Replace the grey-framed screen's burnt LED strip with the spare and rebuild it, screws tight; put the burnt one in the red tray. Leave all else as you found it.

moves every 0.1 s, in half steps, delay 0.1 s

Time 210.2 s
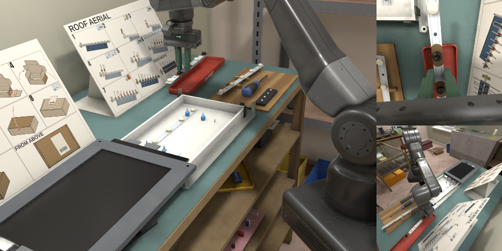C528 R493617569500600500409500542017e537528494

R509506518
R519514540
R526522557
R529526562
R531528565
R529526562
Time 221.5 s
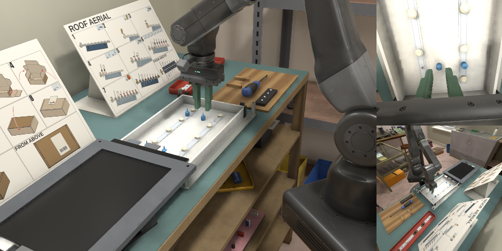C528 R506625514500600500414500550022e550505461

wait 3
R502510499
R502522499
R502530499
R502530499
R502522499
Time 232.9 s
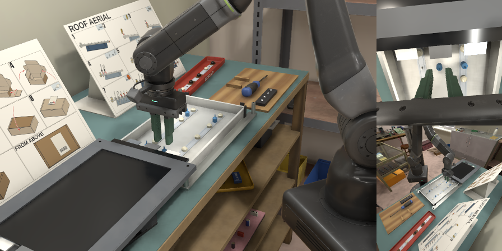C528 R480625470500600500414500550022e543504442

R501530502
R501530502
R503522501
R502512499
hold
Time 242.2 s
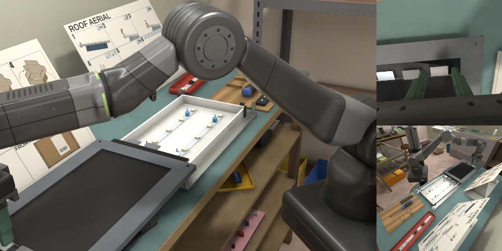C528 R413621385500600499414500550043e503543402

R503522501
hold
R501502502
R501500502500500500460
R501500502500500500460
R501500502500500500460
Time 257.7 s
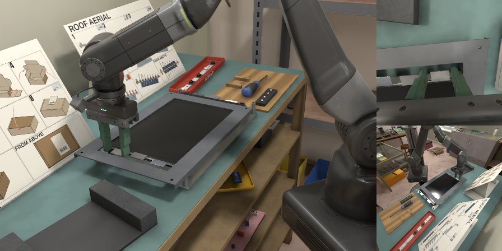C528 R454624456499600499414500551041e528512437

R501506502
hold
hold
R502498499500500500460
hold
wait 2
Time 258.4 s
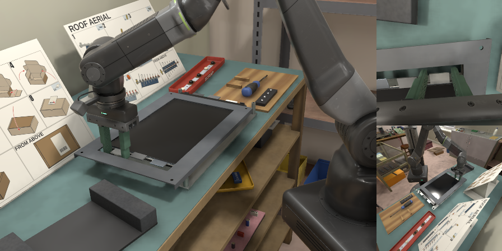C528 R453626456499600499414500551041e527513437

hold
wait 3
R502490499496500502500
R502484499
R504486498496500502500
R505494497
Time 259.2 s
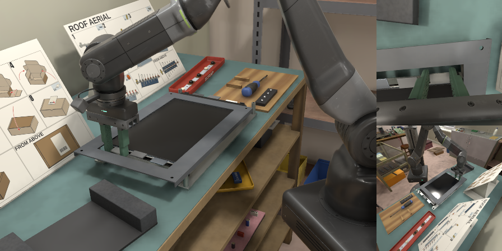C528 R454624456498600497414500551034e528512437

R505500497500500500500
R504502500
R505502504500500500500
R506500506500500500500
R505500504500500500500
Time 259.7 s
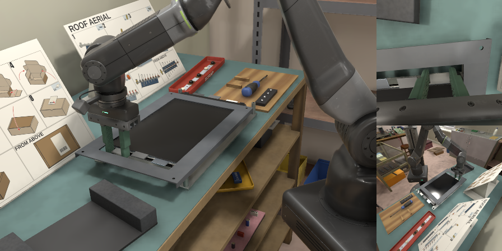C528 R454625456499600498414500550034e528512437

R504502503
R503504501502500499500
R502506499
R502504499502500499500
R502502499500500500510
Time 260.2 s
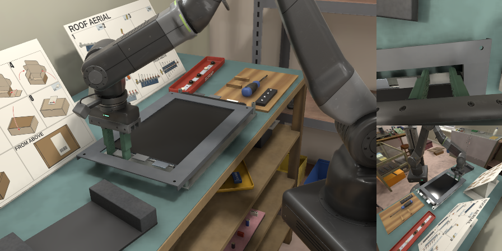C528 R455627457500600500414500550034e527513437

R502498499500500500504
hold
hold
hold
hold
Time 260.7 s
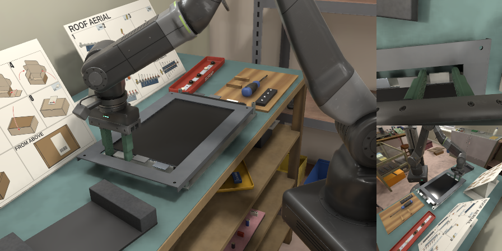C528 R455627457500600500414500550039e526513437

hold
hold
R503478501
R510460506500496500500
R536460529500478500500
R564474552500460500500
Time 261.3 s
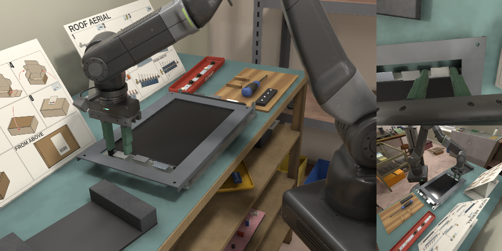C528 R456622458500600500412500547038e529511437

R583484571500448500500
R592492578500440500507
R595494580500438500500
R595494580502438499500
R595492580502438499500
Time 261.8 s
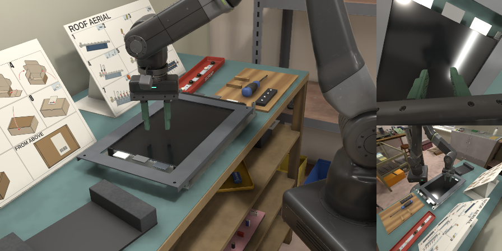C528 R479619478499600499400499497039e543504444

R595492580502438499500
R595494580502438499500
R595494580502436499500
R595492580502436499500
R594494579502440499500
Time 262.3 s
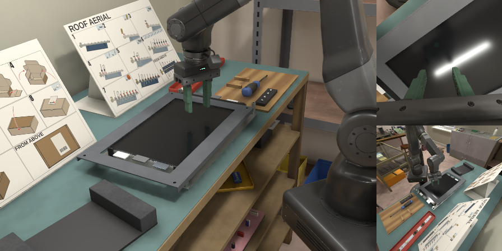C528 R505617500499600500419499442045e556500450

R585494570502446499500
R570496558501454497500
R546496539501470497500
R526498523502484499500
R512498510500492500500
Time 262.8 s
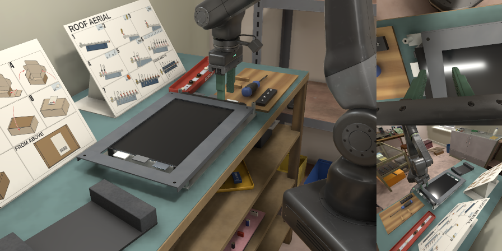C528 R522616514500600500447500415045e563499456

hold
hold
hold
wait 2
R499500498
hold
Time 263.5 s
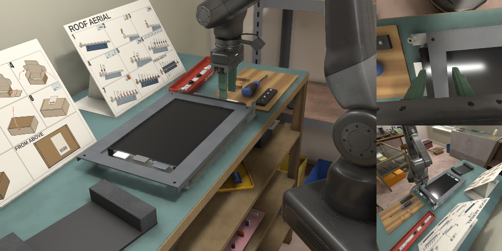C528 R523616516500600500450500413045e563499456

hold
hold
R502512499
R502526499
R501534502
R501532502
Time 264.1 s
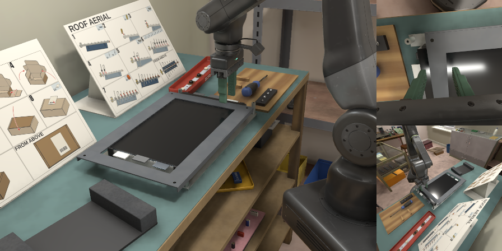C528 R523620515500600500450500413045e562500458

R503524501
R502514499
R502506499
R502502499502500499500
hold
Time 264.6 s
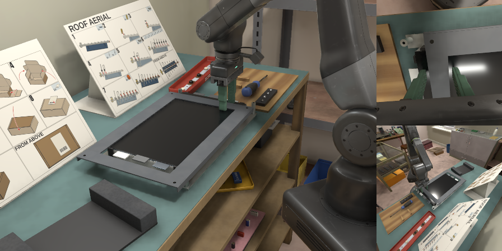C528 R523625516500600500450500413045e559501461

R502498499500500500460
R500498500500500500460
R500498500500500500460
R502500499500500500460
hold
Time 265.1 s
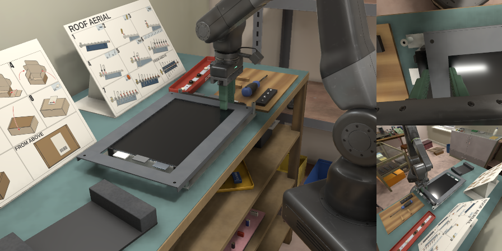C528 R523625516500600500450500414034e559501461

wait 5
R506496506
R512494514
R516494521
R518496525
R513498520
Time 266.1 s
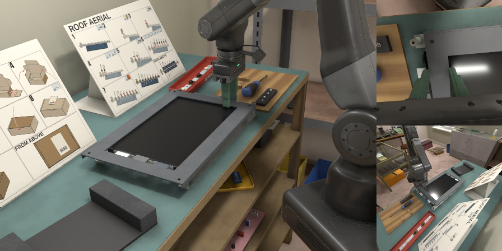C528 R525624519501600500450501413034e559502462

R509498513
R506496506
hold
R501496497499500503500
R501496497
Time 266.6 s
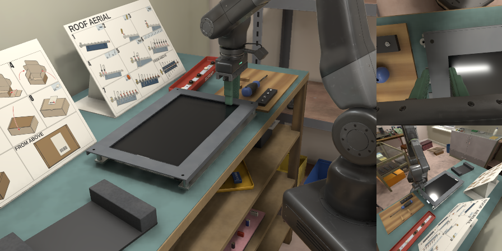C528 R527624522501600501450501413034e560502463

hold
R500498500497500504500
R502498504
R506498508
R507498510
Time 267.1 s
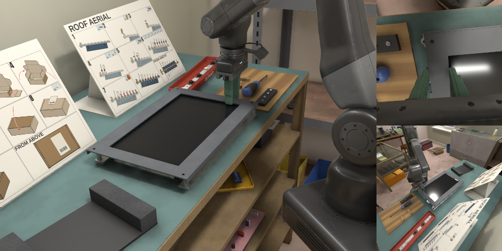C528 R527624523501600501450501413034e560502464

R507498510
R506498508497502504500
R505502504498500501510
R501502502498500501509
hold
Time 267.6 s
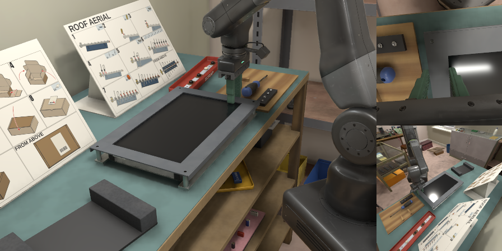C528 R529625525501600500450501414034e560503465

hold
hold
hold
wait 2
R504480500500496500500
R509462504500486500500
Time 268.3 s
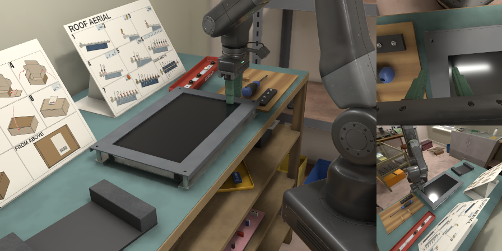C528 R529625525500600500450500414043e560503466

R527458522500456500500
R548464538500422500472
R562478553500404500500
R570492558502396499500
R573500561502394499500
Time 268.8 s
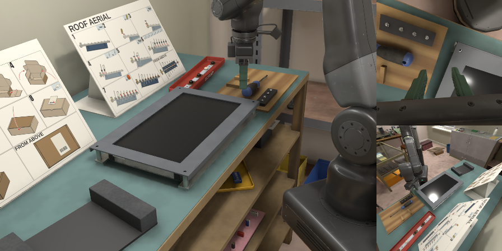C528 R538616533500600500498500400043e566501466

R572502559502394499500
R570508558500394500500
R565516554500398500500
R552530542502412499500
R536540529502432499500
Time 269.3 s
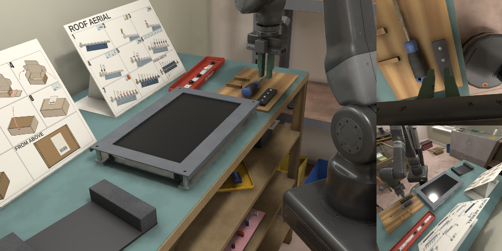C528 R557618549499600499582500443015e570504477

R517534514502462499500
R506520503
R501508497
hold
hold
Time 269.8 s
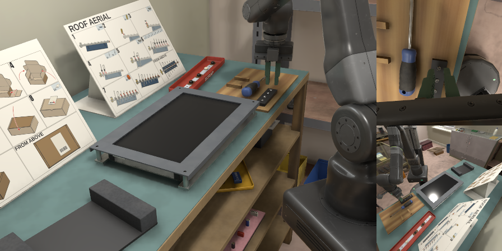C528 R561626554500600500596500472015e570508483

hold
R499514498
R499526498
R499526498
R499516498500498500500
hold
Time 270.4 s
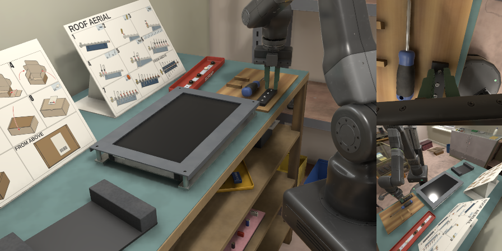C528 R561630554500600500596500472015e569509485

R500500500
R502500499501500502497
hold
R501498497
hold
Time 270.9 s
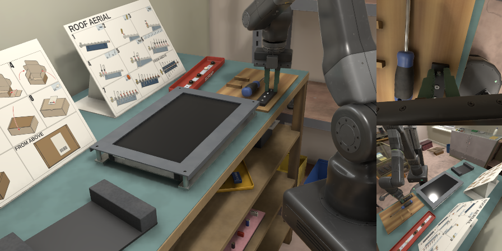C528 R561631554499600500596501473015e569509486

R499498498500500500497
hold
R500498500500500500497
hold
hold
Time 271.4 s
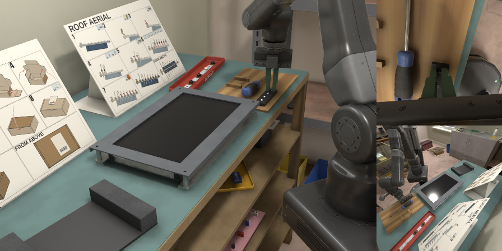C528 R561631554499600500596500473007e569509486

hold
R501484497
R500466496
R495454487502494499500
R486452474500486500500
R470446448500472500500
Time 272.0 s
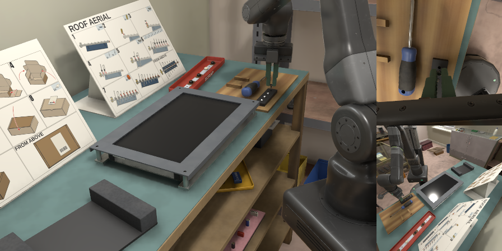C528 R561625553500600500597500474007e570507482

R459446427500462500500
R449464409500458500500
R444486400500456500500
R443496399500456500500
R442498397498458501500
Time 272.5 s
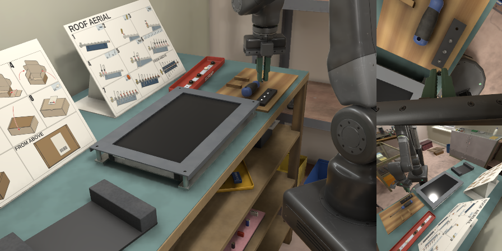C528 R549615533500600501600500508007e571499463

R441500398498458501500
R442500400500458500500
R443500399500458500500
R442500397498458501500
R441500398498456501500
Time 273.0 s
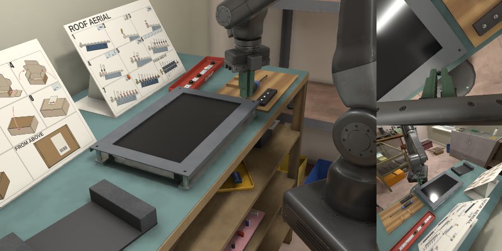C528 R535615508500600501590499543007e573496447

R442500400498456501500
R442500400498458501500
R442500400498458501500
R441500398498458501500
R441500398498458501500
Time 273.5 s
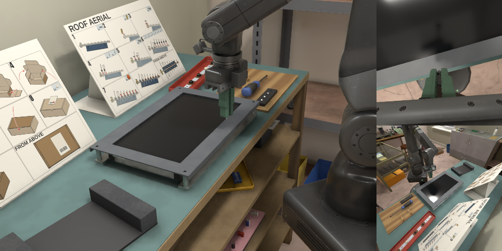C528 R518615478500600501563499578007e575495438

R442500400498458501500
R442500400498456501500
R442500400498458501500
R443500401498460501500
R451506417498464501500
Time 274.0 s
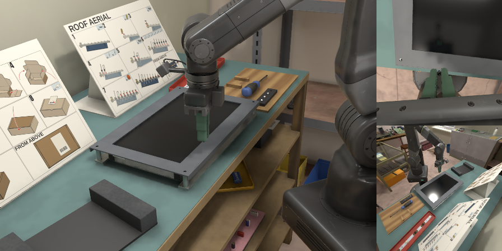C528 R502615450500600501527499596007e570495434

R461512437498470501500
R474514460498480501500
R487512480498490501500
R496506493
hold
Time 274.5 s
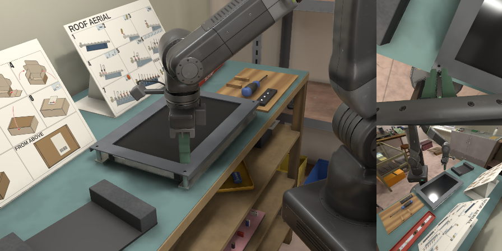C528 R493617435500600501504499600007e562497429

hold
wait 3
R502500504
hold
hold
hold
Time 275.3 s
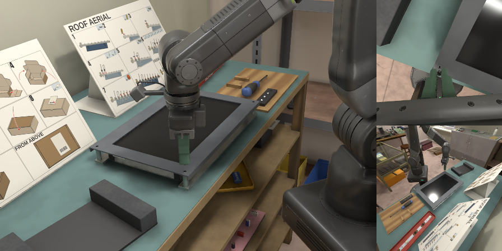C528 R493618435500600500504500600007e562497429

R501512502
R501522502
R503522501
R503514501
R503510501
R501506502
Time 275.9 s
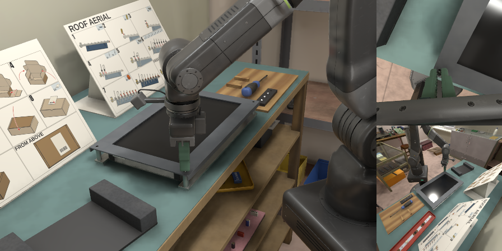C528 R493622435500600500504500600007e558498429

R501504502
hold
hold
R501500502500548500500
R501500502499596498500
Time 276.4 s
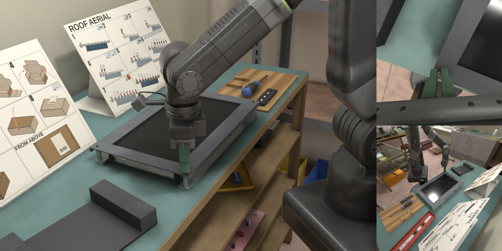C528 R493623435500600500504500600007e558498429

R501500502498614501500
R501500502500616500500
R501500502500616500500
R501500502500616500500
R501500502500616500500
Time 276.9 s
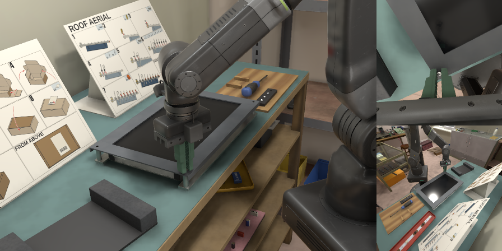C528 R493623435500600500586500551007e557498429

R501500502500616500500
R501500502500616500500
R501500502500616500500
R501500502500618500500
R501500502500618500500
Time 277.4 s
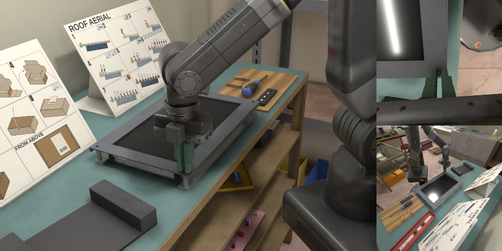C528 R493623435500600500585500447007e557498429

R501500502500616500500
R501500502500616500500
R501500502500616500500
R501500502500616500500
R501500502500616500500
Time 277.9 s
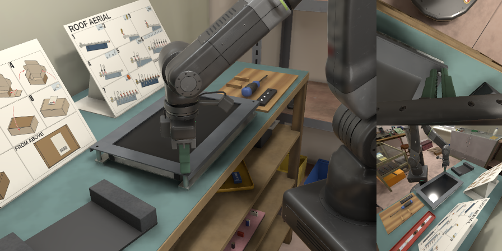C528 R493623435500600500491500400007e557498429

R501500502500616500500
R501500502500616500500
R501500502500616500500
R501500502500616500500
R501500502500616500500
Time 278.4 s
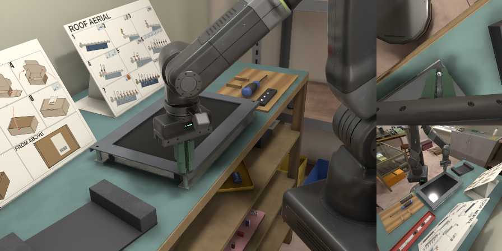C528 R493623435500600500408500462007e557498429

R501500502500616500500
R501500502500616500500
R501500502500616500500
R501500502500612500500
R501500502500592500500
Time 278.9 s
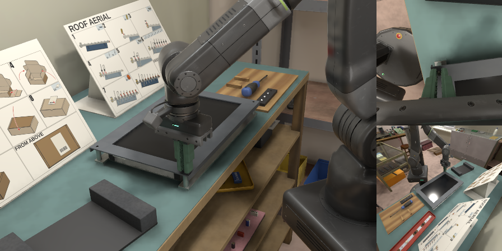C528 R493623435500600500417500555007e557498429

R501500502501568502508
R501500502501536502500
R501500502500512500500
hold
hold
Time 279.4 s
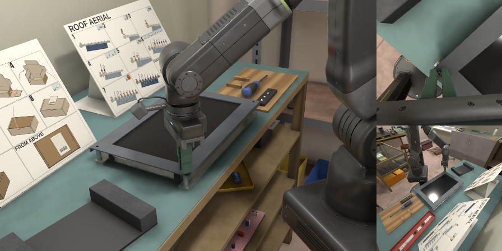C528 R493623435500600500466500594015e557498429

hold
R502498499500492500500
R502498499500452500500
R503498501500410500500
R503500501500390500500
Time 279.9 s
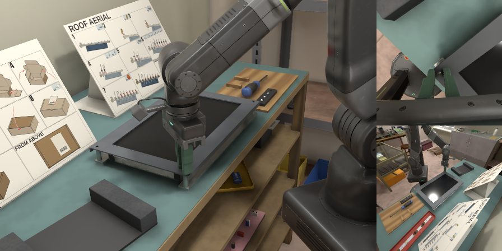C528 R493623435500600500452500588015e557498429

R501500502500388500500
R501500502500388500500
R501498502500386500500
R503498501500386500500
R503498501500388500500
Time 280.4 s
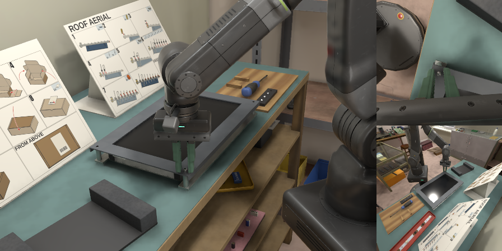C528 R493623435500600500400500503015e557498429

R503500501500388500500
R501500502500386500500
R500500500500386500500
R500498500500388500500
R503498501500388500500
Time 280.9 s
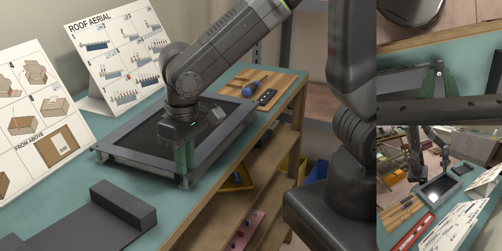C528 R493623435500600500449500414015e557498429

R503498501500386500500
R503500501500386500500
R501500502500388500500
R501500502500388500500
R501498502500388500500
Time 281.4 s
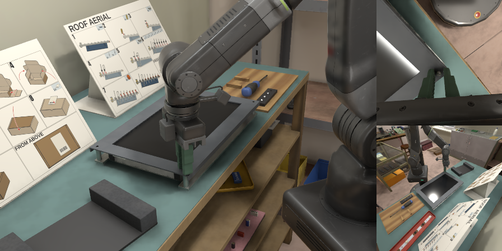C528 R493623435500600500550500413015e557498429

R503498501500386500500
R503498501500386500500
R503500501500388500500
R501500502500388500500
R501500502500386500500
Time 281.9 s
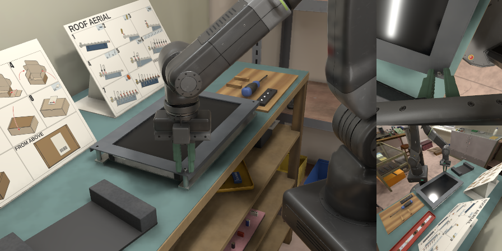C528 R493623435500600500600500491015e557498429

R503498501501390502500
R503498501501412502500
R502498499500436500485
R500500500500464500500
hold
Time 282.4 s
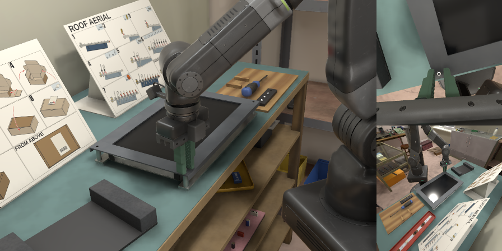C528 R493623435500600500562500578015e557498429

hold
hold
hold
hold
hold
R501500502498548501500
